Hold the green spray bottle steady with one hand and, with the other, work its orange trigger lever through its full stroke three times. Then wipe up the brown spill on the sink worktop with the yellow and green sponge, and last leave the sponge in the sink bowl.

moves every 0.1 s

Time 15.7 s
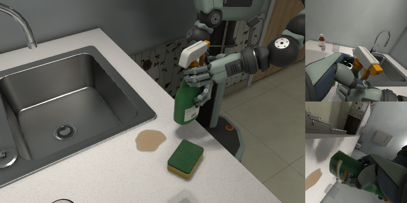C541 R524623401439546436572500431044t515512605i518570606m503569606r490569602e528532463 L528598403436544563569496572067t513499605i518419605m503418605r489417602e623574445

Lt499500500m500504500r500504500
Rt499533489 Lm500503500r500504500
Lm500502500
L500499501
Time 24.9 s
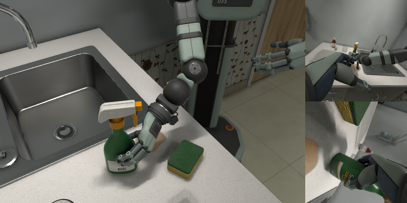C541 R481636364414550491511500401055t513507605i518574605m504575606r490574602e519567448 L567585399436544563569496572080t513507604i518414605m504414605r490413602e650565450

Rt500489500i500511500m500511500r500510500
R500499502t500490500i500510499m500511499r500511500
R505497503501498498500t500491500i500507499m500509500r500507500
R511493503502495496500r500506500
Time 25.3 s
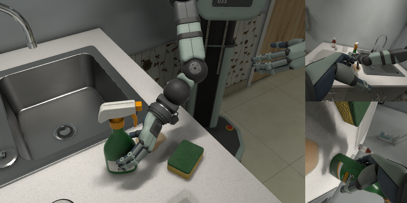C541 R482636365415551490512501401081t513494604i518587605m504587605r490587602e519566448 L567585399436544563569496572080t513507604i518414605m504414605r490413602e650565450

R517489504504491493500
R524487505506488490500m500500499r500501500e487470507
R526486505507487489500i500499500m500498499r500499500
R525489505507487488500m500498500
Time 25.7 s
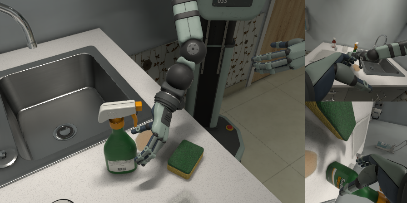C541 R492632366424563481529506404081t513491604i518588604m504589605r490589602e515553451 L568585400436544563569496572080t513507604i518414605m504414605r490413602e650565450

R522494504507487488500
R520497504507487489500
R519499504507487489500
R519500504507487488500
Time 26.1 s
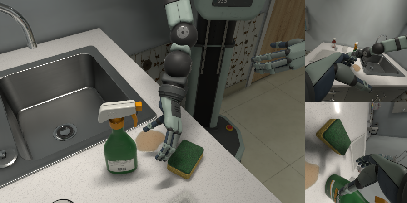C541 R500631367438575476546510412081t513491604i518588604m504588605r490588602e508546454 L567585399436544563569496572080t513507604i518414605m504414605r490413602e650565450

R518500503507487488500
R518500503506487489500
R518501504506486489500
R519501504507486489500
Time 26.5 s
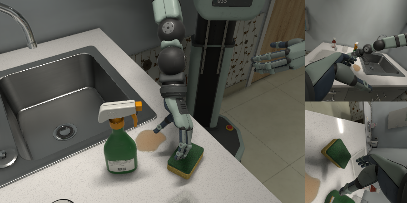C541 R510632368460588474567508426081t513491604i518588604m504587605r490588602e501546456 L567585400436544563569496572080t513507604i518414605m504414605r490413602e650565450

R518501503507487489500
R518501503507487489500
R517501503506488489500
R514500502505490491500
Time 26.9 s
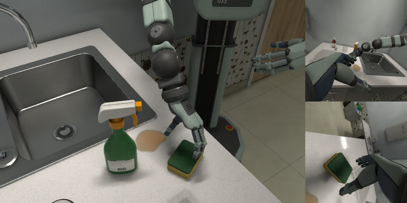C541 R518632369477595477579504439081t513491604i518588604m504587605r490588602e497551455 L567585399436544563569496572080t513507604i518414605m504414605r490413602e650565450

R511500502504493493500
R507500502503496496500
R503499502501498498500
hold
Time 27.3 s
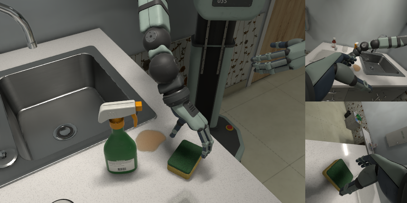C541 R523633369488597481585500448081t513491604i518588604m504587605r490588602e497554454 L567585399436544563569496572080t513507604i518414605m504414605r490413602e650565450

hold
R500499502500500500500
R500500502t500503501i500497501
R499509502m500497500r500497500
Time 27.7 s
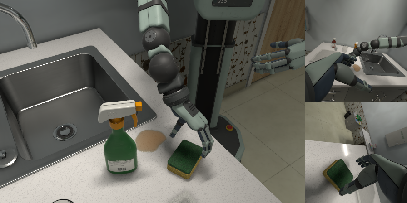C541 R523633369488597481585500448081t513491604i518587604m504587605r490588602e496555454 L567585399436544563569496572080t513507604i518414605m504414605r490413602e650565450

R498520502
R497526502
R497528502
R498522502
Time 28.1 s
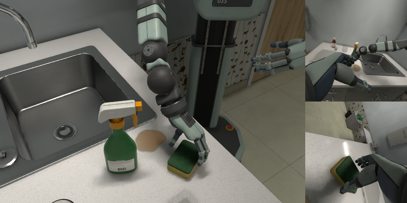C541 R521643369488597481585500448078t513494605i518585605m504585605r490585602e496561452 L567585399436544563569496572080t513507604i518414605m504414605r490413602e650565450

R499514502
R499506502
hold
hold
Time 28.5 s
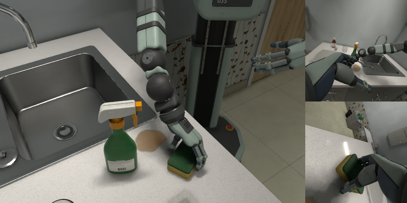C541 R521648370488597481585500448078t513494605i518585605m504585605r490585602e496564451 L567585400436544563569496572080t513507604i518414605m504414605r490413602e650565450

hold
Rt499502500i500497500m500498500r500498500
Rt499505500i500493500m500494500r500495500
Rt500508500i500490500m500491500r500492500
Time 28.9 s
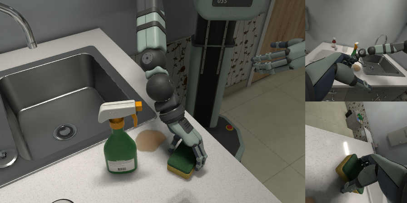C541 R521648370488597481585500448074t513496605i518582605m504583605r490584602e496564451 L567585399436544563569496572080t513507604i518414605m504414605r490413602e650565450

Rt500510500i500489500m500489500r500490500
R501499502t500510500i500489500m500489500r500489500
Rt500510500i500489500m500488500r500489500
Rt500511500i500495500m500493500r500490500
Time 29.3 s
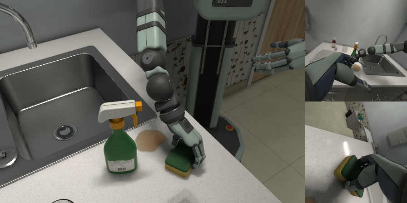C541 R521648370488597481585500448057t513503605i518572605m504572606r490573602e496564451 L567585399436544563569496572080t513507604i518414605m504414605r490413602e650565450

Rt500498500i500495500m500495500r500496500
Rt499500500i500499500m500499500r500495500
Rt499505500i500496500m500498499r500494499
Rt500513500i500494499m500497499
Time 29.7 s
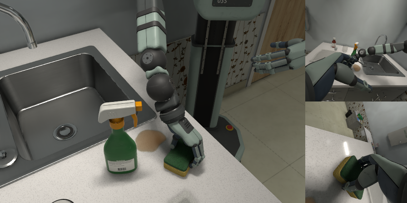C541 R521648370488597481585500448054t513501605i518568606m504568606r490567603e496564451 L567585399436544563569496572080t513507604i518414605m504414605r490413602e650565450

Rt500515500i500493499m500496499
R498496503
R494489508t500512499i500494499m500496499r500496500
R487484516t499511499m500495499r500495500
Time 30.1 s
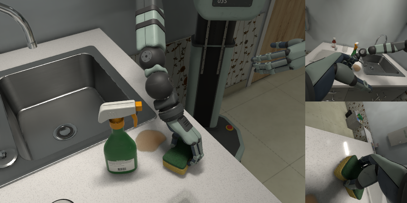C541 R520647370488597481585500448046t514508605i518565605m504566605r489565602e495562452 L567585399436544563569496572080t513507604i518414605m504414605r490413602e650565450

R478488526t499511499i500493500r500494500
R473493529t499511499i500493500m500495500r500494500e475485515
R478497525t499511499m500495500
R486499516t499512499i500493499m500495500r500495500
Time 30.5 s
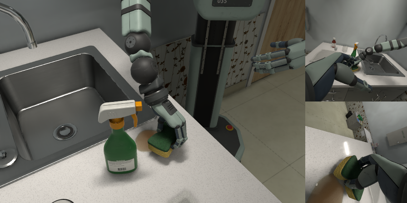C541 R510642381488597480585499448040t514510605i518562605m504563605r489562603e485553459 L567585400436544563569496572080t513507604i518414605m504414605r490413602e650565450

R494500508m500495499r500494499
hold
Rt499509499
Rt499506500i500497500m500497500r501495500
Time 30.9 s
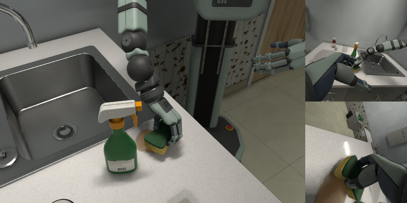C541 R508643383488597481585500448037t514511605i518561605m504561605r489559603e484553460 L567585399436544563569496572080t513507604i518414605m504414605r490413602e650565450

R500502502t499504500i500498500m500498500
R497509505t499504500
R495514507t499504500i500498500r500496499
R496512506t499506500i500497500
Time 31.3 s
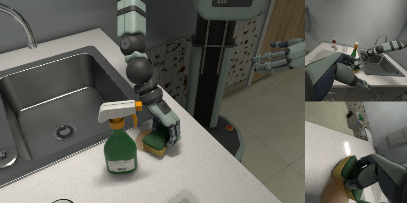C541 R507646384488597481585500448041t514508605i518562606m504561605r490558603e483554459 L567585400436544563569496572080t513507604i518414605m504414605r490413602e650565450

R498508510t499509499i500496499
R501504521t499513499i500494499m500496499
R499501528t500516498i500492498
R489499525i500494499
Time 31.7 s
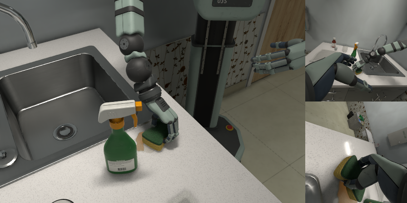C541 R507648391488597481585500448038t513510605i518560605m503560605r489558603e480552462 L567585399436544563569496572080t513507604i518414605m504414605r490413602e650565450

R478499514t500510499i500496499
R474500498t499507500
R476500484t499505500i500497500m500498500
R486499474t499505500i500498500r500497499
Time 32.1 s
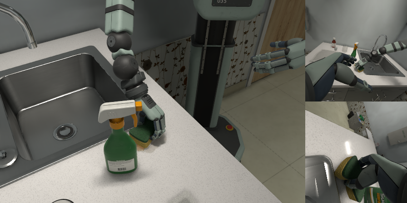C541 R498648393488597481585500448037t514510605i518560605m503560605r489558603e477554464 L567585400436544563569496572080t513507604i518414605m504414605r490413602e650565450

R499499472t499505500
R513500478i500498500m500499500r500498499
R523499489t498506500
R527499504
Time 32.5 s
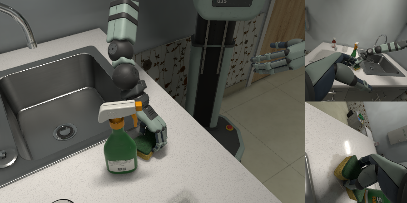C541 R500648382488598481585500448041t514507605i518561606m503560606r489558603e482559459 L567585399436544563569496572080t513507604i518414605m504414605r490413602e650565450

R525499518t499510499i500496499m500498499r501498499
R516499528t500515499i500493499m500496499e495486508
R503500530t500516499 L500499502
R488499524t500512499i500495499m500497499r500498500
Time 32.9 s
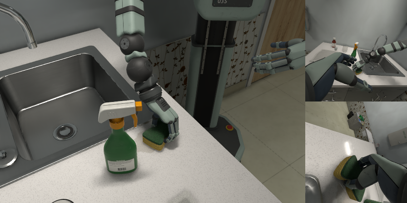C541 R507648392488597481585500448037t513510605i518560605m503560605r490559602e480552462 L568585400436544563569496572080t513507604i518414605m504414605r490413602e650565450

R478499513t499508499i500497499r500499500
R474500498t499506499
R476500485t499505500i500498500
R485500475m500498500
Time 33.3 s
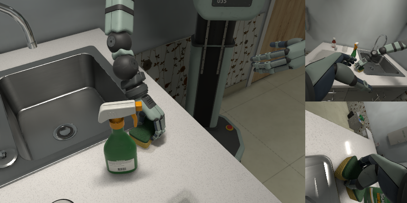C541 R496648391489597481585500448038t513509604i518560605m503560605r489560603e476554464 L567585400436544563569496572080t513507604i518414605m504414605r490413602e650565450

R499499472t499506500
R513499478t499506500
R523499489i500498500
R527499504
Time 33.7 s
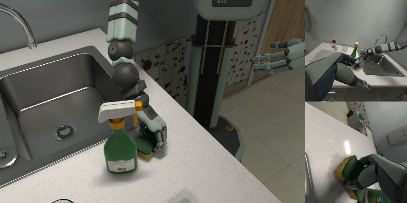C541 R500648382488598481585500448041t513507605i518561606m503560606r489560603e482559459 L567585399436544563569496572080t513507604i518414605m504414605r490413602e650565450

R525499518t500510499i500496499
R516499528t500513499i500494499m500497499
R503500530
R488500524t500510499i500496499
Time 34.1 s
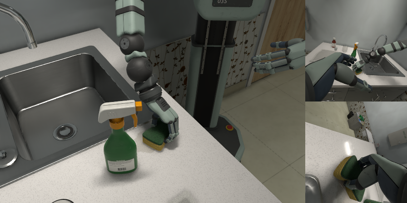C541 R507648392488597481585500448038t513509604i518560606m503560606r489560603e481552462 L567585400436544563569496572080t513507604i518414605m504414605r490413602e650565450

R478499513t499507499i500497499m500498499
R473500498t499506500
R475496491500501500500i500498500r500498499
R483486497500506500500t499506500e493497506
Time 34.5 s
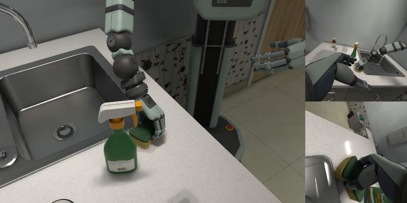C541 R496648392488597481585500447040t513508604i518561605m503560605r489560603e476553464 L567585399436544563569496572080t513507604i518414605m504414605r490413602e650565450

R486478506500512500500e491485514
R479477516500516501500r500499500e488481520
R473482521500518501500
R475488519500518500500r500499500
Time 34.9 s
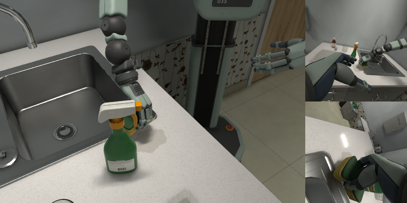C541 R487640397484597484571500430041t513507604i518562606m503560605r489561603e471545473 L567585400436544563569496572080t513507604i518414605m504414605r490413602e650565450

R481494514500515500500
R491498507500508500500
hold
R501499501
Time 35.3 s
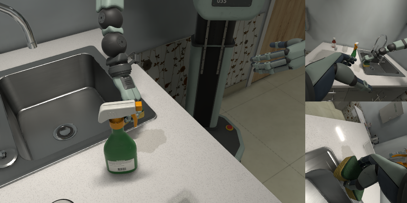C541 R482639401482597486561500421041t513507604i518562606m503560605r489562603e468543477 L567585399436544563569496572080t513507604i518414605m504414605r490413602e650565450

hold
R498499504500498500500
R489499510500495500500
R478499518500492500500
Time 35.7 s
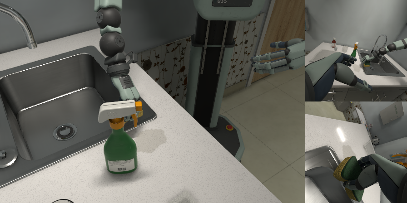C541 R480639402483597486563500423041t513507604i518562606m503560605r489562603e467543479 L567585399436544563569496572080t513507604i518414605m504414605r490413602e650565450

R466500527500487500500
R460502532500485500500
R461506532500485501500
R467512527500487501500
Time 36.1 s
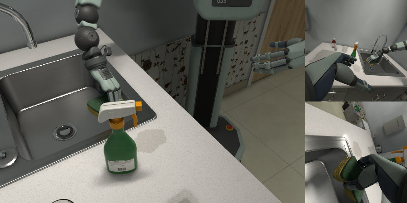C541 R463640414486597482578500437041t513507604i518562606m503560605r489562603e459545488 L567585400436544563569496572080t513507604i518414605m504414605r490413602e650565450

R474521521500489500500
R482530516500492500500
R489539510500496500500
R495546506500498500500
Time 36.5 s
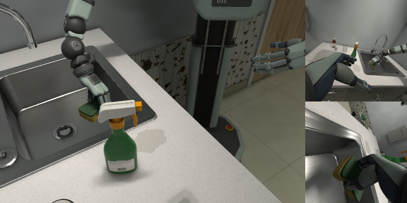C541 R454653421489597481585500447041t513507604i518562606m503560605r489562603e455556487 L567585399436544563569496572080t513507604i518414605m504414605r490413602e650565450

R499551503
R501552501
R502551501
R502547502
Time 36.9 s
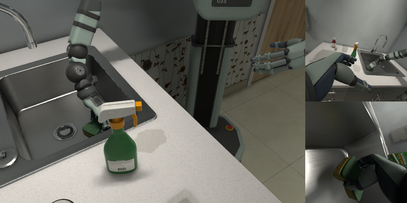C541 R454676421489597481585500448041t513507604i518562606m503560605r489562603e455575481 L567585399436544563569496572080t513507604i518414605m504414605r490413602e650565450

R502539503
R502530503
R502519502
R501510502
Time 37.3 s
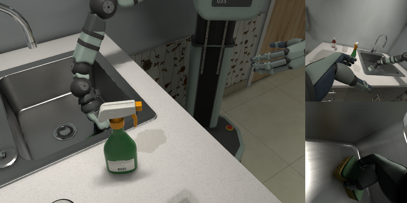C541 R454689421489598481585500448041t513507604i518562606m503560605r489562603e458589479 L567585399436544563569496572080t513507604i518414605m504414605r490413602e650565450

R501503501
hold
Rt500508500
hold
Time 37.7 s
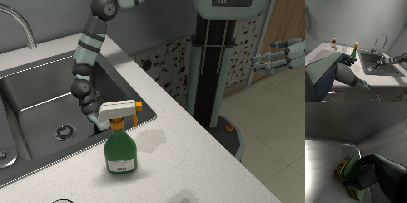C541 R454691421488597481585500448041t513507604i518562606m503560605r489562603e458590479 L567585400436544563569496572080t513507604i518414605m504414605r490413602e650565450

Rt500507500i500497500m500499500r500499500
Rt499501501i500505501m500507501r500507500
Rt499492501i500516501m500517501r500517500
Rt499489500i500520499m500520500r501516500
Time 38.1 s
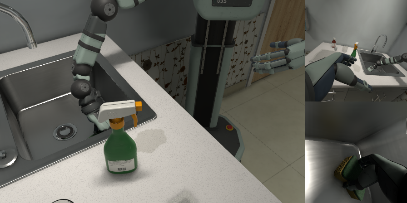C541 R454691421488597481585500448048t513505605i518565607m503564606r489566603e458590479 L567585400436544563569496572080t513507604i518414605m504414605r490413602e650565450

Rt500491499i500518498m501519498r501517499
Rt500493499i500510498m501511498r500509499
R501496501t500498499i500503499m500504499r500505499
R501489501
